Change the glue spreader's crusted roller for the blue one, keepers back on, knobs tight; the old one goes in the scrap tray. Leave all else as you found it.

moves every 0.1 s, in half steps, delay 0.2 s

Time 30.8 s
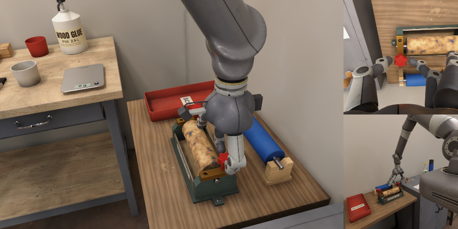C536 R524610359500600501509499600043t500466676i530621660m500532678r470621660e462464348

R500500500500616500500i500501499r500503497
R500500500500614500500
R500500500500614500500i500503497e491508557
R499500502498616499500i500503497r500505496
R499500502498616499500
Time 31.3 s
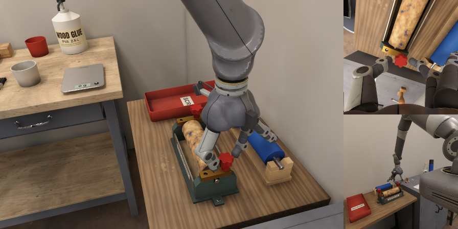C536 R524610359500600500593500535043t500466676i530623659m500532678r470622660e460466362

R498500499500614500500r500502498
R499500497500614500500
R500500500500616500500
R501500503500616500500
R500500500500614500500
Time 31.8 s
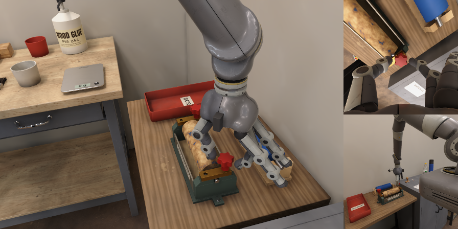C536 R524610359500600500572500431043t500466676i530622659m500532678r470625657e458470376

R500500500500614500500
R500500500500614500500
R500502500498614499500
R500502500498616499500
R500500500500616500500
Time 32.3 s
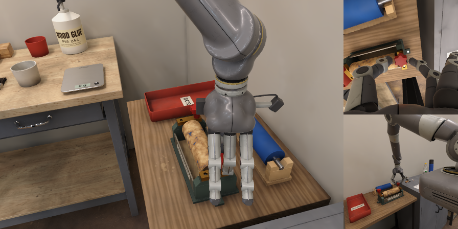C536 R524610359500600500470500405043t500466676i530622659m500532678r470625657e455478390

R500500500500614500500
R500500500500610500500
R500500500500610500500
R500500500500610500500
R500500500500580500500e492540530
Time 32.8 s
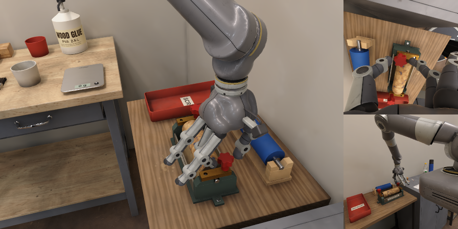C536 R524610359500600500401500484043t500466676i530622659m500532678r470625657e452489402

R500500500500534500500
hold
hold
hold
R500500500500502500500t500501500i500502498m500499500
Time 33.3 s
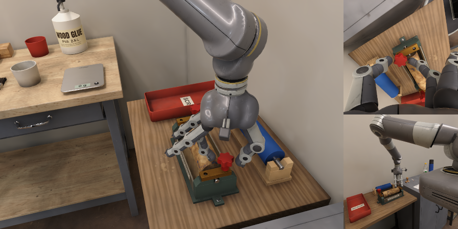C536 R524610359500600500405500531043t500466676i530622659m500532678r470625657e451494406

R500500500500514500500t500506500m500495500
R498500499500524500500
R498500499500518500500t500506500i500503497m500495500
Rt500506500m500495500
Rt500501500m500495500
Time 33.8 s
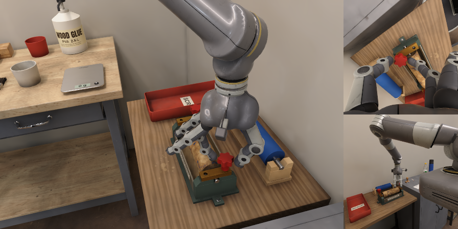C536 R524610359500600500409500542035t500470676i530621660m500528678r470625657e450496407

R500500500m500495500
R500500500500498500500t500506498m500494498r500499501
R500500500500496500500t500515495i500500499m500482493r500495505
R500500500500488500500t500523491i500497503m500470486r500493506
R500500500500474500500t500524491i500494505m500467485r500492506
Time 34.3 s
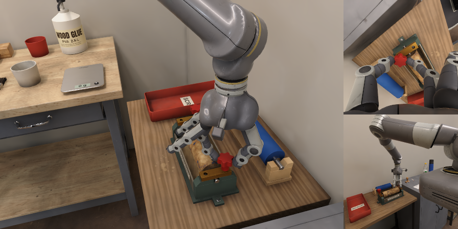C536 R524610359500600500409500542029t500472676i530621661m500524678r470624657e450496407

R500500500500452500500t500524491i500494505r500491507
R500498500500430500500i500493505r500494504
R500498500500408500500i500494504r500497502
R498500499500394500500i500496503r500499500
R498500499500390500500t500523491i500495503m500467485r500502499
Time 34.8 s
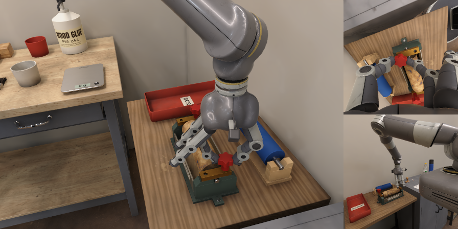C536 R524610359500600500400500498026t500474675i530611668m500523677r470608670e452489402

R497498501500388500500
R497498501500388500500i500498501
R498500499500388500500i500497501
R498498499500388500500i500496502r500501499
R497498501502388501500
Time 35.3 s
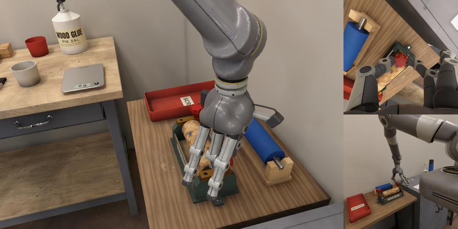C536 R524610359500600500454500411026t500474675i530606671m500523677r470607671e455477390

R497498501502388501500i500495503
R497498501500388500500
R497498501500388500500
R498498499500388500500
R498498499502388501500
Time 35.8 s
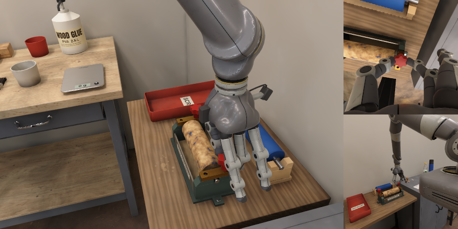C536 R524610359501600500557499418026t500474675i530599675m500524678r470603673e458469376

R498498499501388503500e507488456
R498498499499388502500
R497498501500388500500
R498498499502388501500
R498498499502390501500
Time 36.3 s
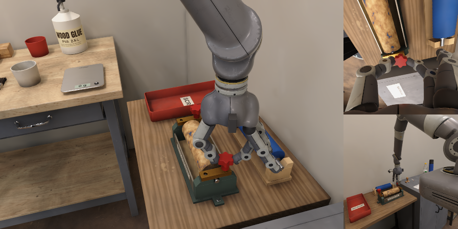C536 R524610359500600499599500513026t500474675i530598675m500524678r470603674e460466362

R498498499500390500500
R498498499500388500500
R498498499499388502500
R498498499499388502500
R498498499500388500500
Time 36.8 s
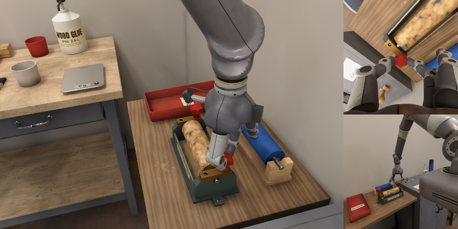C536 R524610359500600500535500594026t500474675i530598675m500524678r470603674e462465349

R497496501500390500500
R497494501500390500500e504502465
R500494500500396500500
R500494500500436500500
R500496500500478500500
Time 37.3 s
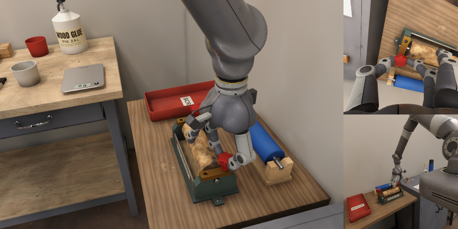C536 R524610359500600500435500576026t500474676i530598675m500524678r470603674e463465338

hold
hold
R498484499
R494468499500504500500
R473470499500510500500
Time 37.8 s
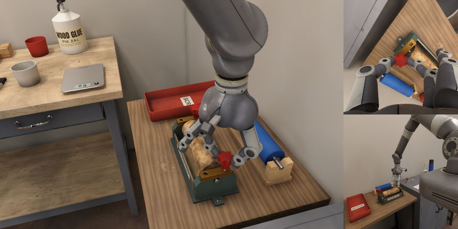C536 R524609359500600500421500562026t500474676i530598675m500524678r470603674e463465336

R448482498500520500500
R418492495500532500500
R395504491500540500500
R395528491499538502500
R410556492499532502500
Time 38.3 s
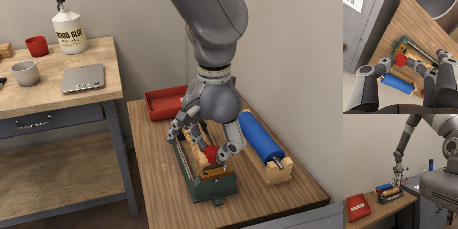C536 R510604358500600500435500576026t500474676i530598675m500524678r470603674e453454338

R445582496501522503500
R473594499502510501500
R489584499500504500500
R497566498
R500544500
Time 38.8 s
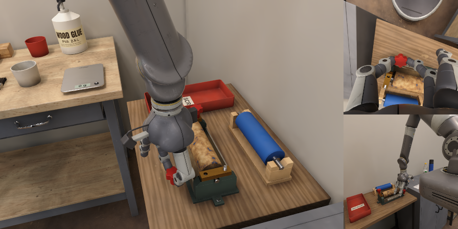C536 R493623357500600500453500588026t500474676i530598675m500524678r470603674e461463345

R500526500
R500512500
hold
hold
hold
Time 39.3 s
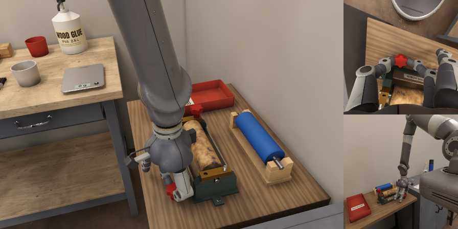C536 R493632357500600500453500588026t500474676i530598675m500524677r470603674e465468346

Rt500517494m500474489r500504498
Rt500506498m500491497r500501499
Rt500499500m500501500r500499500
Rt500498500m500502500r500499501
Rt500497500m500502500r500496502
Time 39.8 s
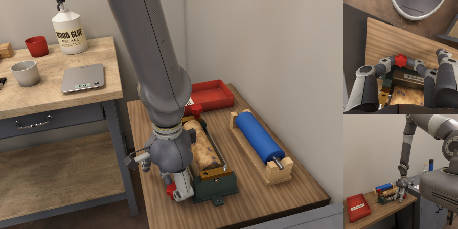C536 R493632357500600500453500588029t500473676i530598675m500525678r470603673e465468346

R500496500t500496500m500503500
R500476500t500487500i500513492m500512500r500511493
R500452500t500480500i500519487m500519500r500516490
R502428501500508500500t500478500i500519487m500522500r500518487
R509414500500518500500i500515489r500512491e446440490
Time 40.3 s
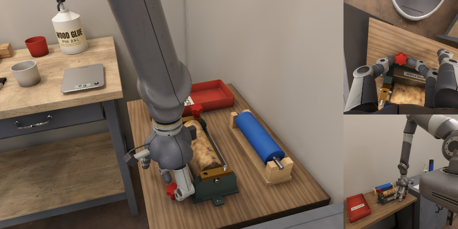C536 R493626357500600500453500588052t500462676i530608670m500537678r470610669e462464345

R521424500502542501500i500509493r500509492e454454499
R531446502501568503500i500505496r500509492e473474510
R543472501501584503500i500503498r500505496e494496522
R549492503502594501500r500503497e507510532
R549500503500598500500r500505496e512516535
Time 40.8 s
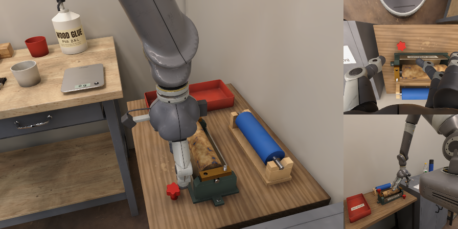C536 R500609357500600501501499600082t500447676i530624657m500552678r470620661e452454346

R549500503500598500500e511518536
R547502502501598498500
R545502502501596498500
R540506502501586498500
R536510502499572497500
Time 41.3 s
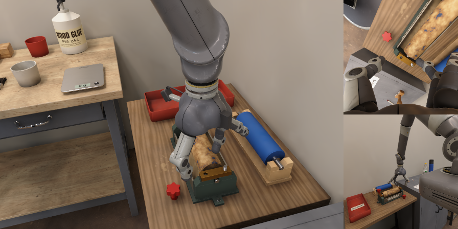C536 R513610358501600501582499557082t500446676i530623658m500552678r470625657e456459357

R522522501498546499500
R511532501500520500500
R503536499501506498500
R501532498
R498518499
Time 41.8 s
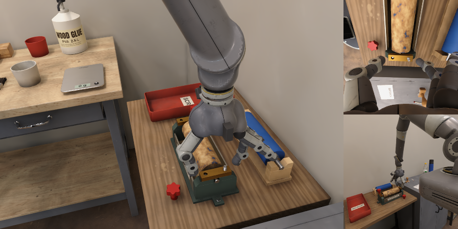C536 R518616358502600500598498522082t500446676i530623658m500552678r470625657e460466362

hold
hold
hold
R500500500t500504500m500496500
Rt500505500m500495500
Rt500505500m500495500
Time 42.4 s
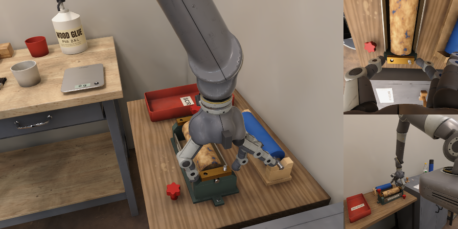C536 R518619358502600501597498522082t500446676i530623658m500552678r470625657e462468362

Rt500505500m500495500
Rt500505500m500495500
Rt500501500m500495500
Rt500504499m500493499r500498501
Rt500510499i500497503m500485498r500494505
Rt500515498i500493506m500478496r500493506
Ri500490508m500479496r500492506
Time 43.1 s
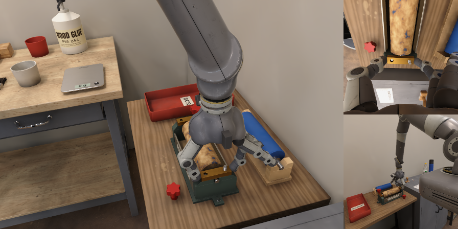C536 R518619358502600501597498523070t500452676i530623658m500545678r470623658e462468362

R500496500t500516498i500491507m500478496r500492506
R500482500i500492506r500492506
R500464500i500493505r500492505
R499458502m500477496r500492505
R498460503500504500500i500498501r500492505
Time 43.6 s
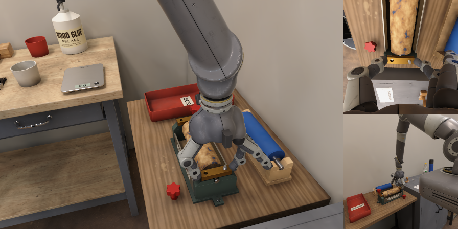C536 R518616358502600501597498523068t500453676i530612668m500545678r470612667e460465362

R488472514499518502500i500499500r500492505
R474482529499534502500i500499501r500492504
R459492548500556500500i500496503r500494503
R446496562500576500500
R436498572500588500500i500499500r500496502
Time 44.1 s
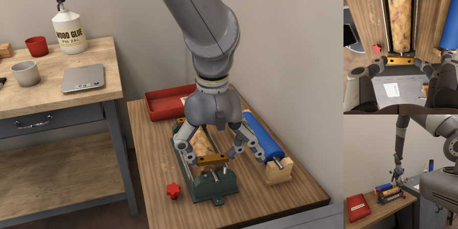C536 R514608362502600500600498503068t500453676i530608670m500545678r470599674e452460369

R432500579500596500500i500503498e439498594
R429500579500598500500
R429500579499598502500
R433504577499598502500
R435512573500592500500
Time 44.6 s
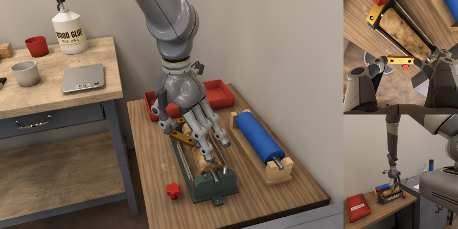C536 R496608383502600499565498424068t500453676i530605672m500545678r470595676e435459393

R446536562500574500500
R461562544500554500500
R480582523500532500500
R492588509500514500500
R496574502
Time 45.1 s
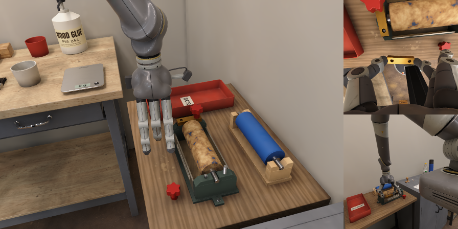C536 R482619399500600498500498400068t500453676i530606672m500545678r470595677e426471410

R497554501
R498536499503500499500
R500522500
R501510498500500500500
hold
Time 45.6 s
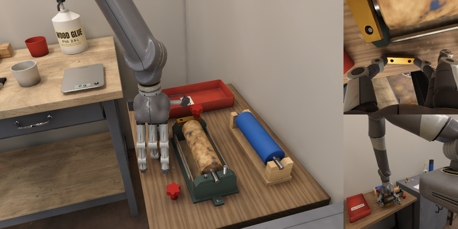C536 R481635400500600498496498400068t500453676i530606672m500545678r470595677e434480412

R500500500
hold
Rt500511498i500501499m500482497
Rt500504500i500501500m500494500
Rt500499500m500501500
Rt500498500i500501499m500502500
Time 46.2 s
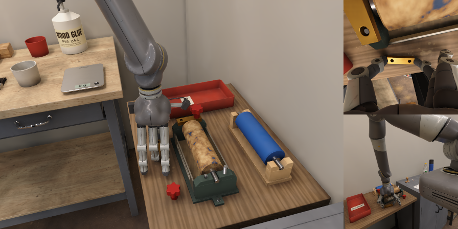C536 R481636400500600498496498400068t500453676i530605672m500545678r470595677e434480412

R500502500t500496500m500503500
Rt500495500i500498501m500503500
R500498500t500487500i500509494m500510500r500515492
R500478500t500486500i500514490m500509500r500520488
R500452500t500491500m500506500r500521487
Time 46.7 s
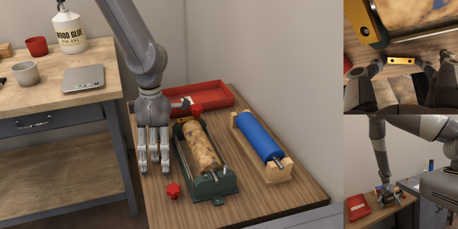C536 R481636400500600498497498400080t500448676i530606671m500551679r470598675e434480412

R500424500500502500500t500498500i500510492r500516489
R504404500500504500500i500507494r500511492
R510394503500512500500i500505495r500506494
R517392507500522500500i500503497r500503497e438454492
R532410513499536502500i500502498r500503497
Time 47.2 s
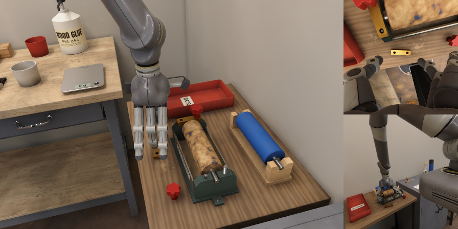C536 R482614400501600498492499400093t500440676i530622659m500557679r470622659e423466409

R546436520499552502500
R564468525500572500500
R574490531502588501500r500505496
R578500533503594499500
R577504530501590498500r500503497
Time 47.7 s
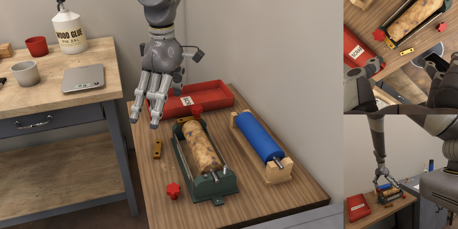C536 R496599406499600499439499421093t500440676i530624657m500557679r470622659e418471414

R564506525501574498500r500500499
R549508519501558498500
R531514511501534498500
R513520505501514498500r500501500
hold
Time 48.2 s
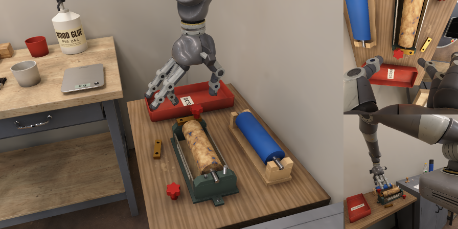C536 R511601413499600500404499473093t500440676i530624657m500557679r470624657e424487421

hold
R498500499501500498500
hold
R500500500
hold
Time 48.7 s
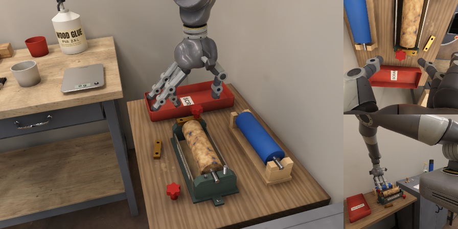C536 R512603413500600500403500475093t500440676i530624657m500557679r470625657e424488421

hold
R500516500500504500500t500508500m500492500
R501534498500508500500t500512500m500489500
R501540498m500489500
R501534498t500511500m500488500
R500518500t500511500m500488500
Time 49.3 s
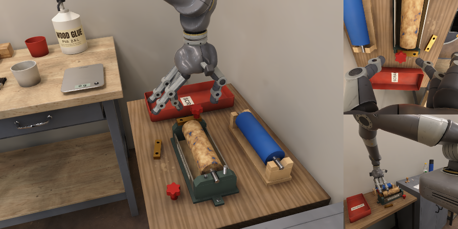C536 R512609413500600500402500478075t500449676i530624657m500548679r470625657e426492422

Rt500511500m500487500
Rt500512500m500494500
Rt500505500m500494500
Rt500506500m500494500
Rt500506500m500494500
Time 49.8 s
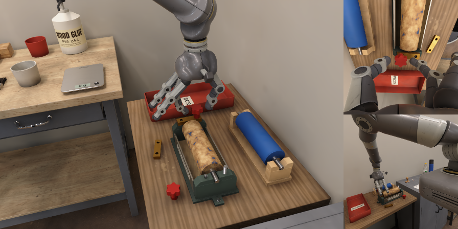C536 R512611413500600500402500478047t500463676i530624657m500534679r470625657e426493423

Rm500494500
Rt500506500m500494500
R500500500500498500500t500506500m500494500
Rt500506500m500494500
Rt500506500m500499499
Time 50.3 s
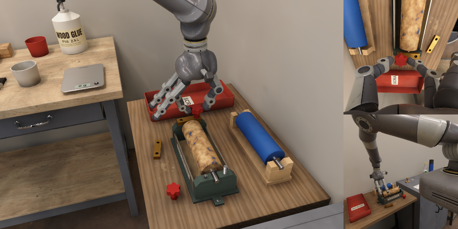C536 R512611413500600500403500478031t500471676i530624657m500526679r470625657e426493423

Rt500507497i500499501m500487495r500499501
R501500498500498500500t500517493i500494505m500471487r500496504
R501500498500490500500t500526488i500493506m500457478r500492507
R500498500500480500500t500527488i500492506m500457478r500491507
R500498500500458500500i500492506m500457478r500492507
R501498498500436500500i500492506r500492506
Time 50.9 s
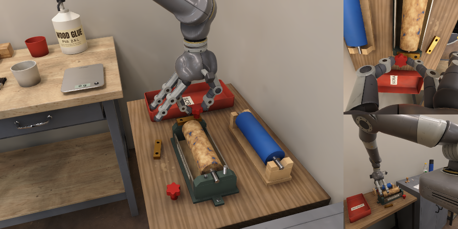C536 R512611413500600500404500472026t500474675i530619662m500524678r470620662e427492422

R501498498500414500500i500492505r500492505
R501498498500396500500i500492505r500492505
R501498498500388500500i500492505r500494504
R500498500500386500500i500492505r500493504
R500498500500386500500i500492504e523466465
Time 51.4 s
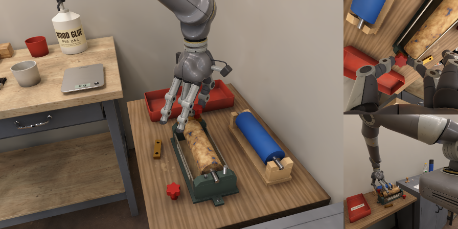C536 R512611413500600500451500413026t500474675i530607670m500524678r470607670e433483414

R500498500500386500500i500493503r500497502
R500498500500386500500i500494503r500497501
R500498500502386501500
R500498500502386501500
R500498500500386500500r500497501
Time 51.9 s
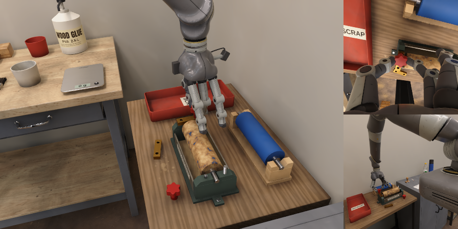C536 R512611413500600499555499417026t500474675i530596676m500524678r470600674e440475403

R500498500500386500500r500496502
R500498500501386503500
R500498500501386503500e524488463
R500498500500386500500
R500498500500386500500
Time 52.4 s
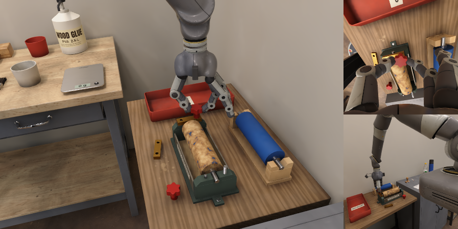C536 R512611413500600500599500512026t500474675i530595676m500524678r470595676e447470392

R500498500499386502500
R500498500499386502500
R500498500500388500500
R500498500502388501500
R500498500499386502500
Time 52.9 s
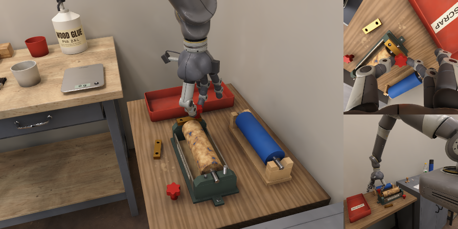C536 R512611413501600500533500594026t500474675i530595676m500524678r470595676e454468381

R500498500499386502500
R498498499500386500500
R498498499500386500500
R498498499500386500500e515506469
R498498499500388500500
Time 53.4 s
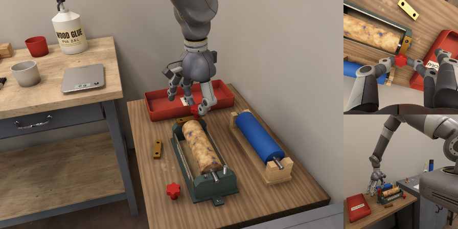C536 R512611413500600500431500572026t500474675i530595676m500524678r470595676e461469369

R498496499500390500500
R500496500500420500500
R500498500500466500500
hold
hold
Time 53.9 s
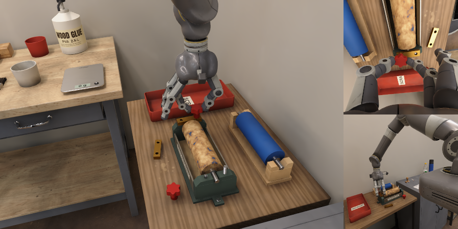C536 R512611413500600500400500491026t500474675i530595676m500524678r470595676e464471363

hold
hold
R501496498
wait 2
Rt500519493m500469487
Rt500506498m500490497
Rt500499500m500501500
R498496499498508499500t500498500m500502500
R498496499498548499500t500497500m500502500
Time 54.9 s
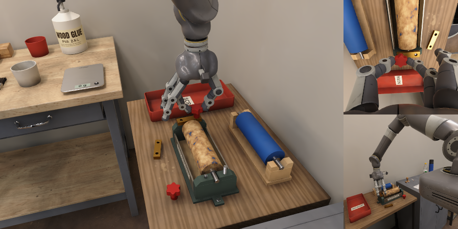C536 R512611413500600500400500490029t500473676i530595676m500525678r470595676e464471362

R498498499500590500500t500496500i500502499m500504500r500502499
R500500500500610500500t500492500i500515492m500507499r500515492
R500502500500616500500t500492500i500522487m500507499r500522487
R500500500500616500500t500495500i500522486m500504499r500522486
R498500499500616500500t500499500i500514489m500501500r500514490
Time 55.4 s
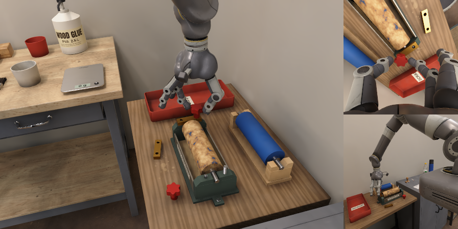C536 R512611413500600500424500565043t500466676i530607670m500532678r470608670e460469369

R500500500500616500500t500501500i500509493m500499500r500509493e474494545
R500500500498616499500i500504496
R500498500498614499500r500503497
R498500499500614500500i500505496r500503497
R499500497500616500500r500503497
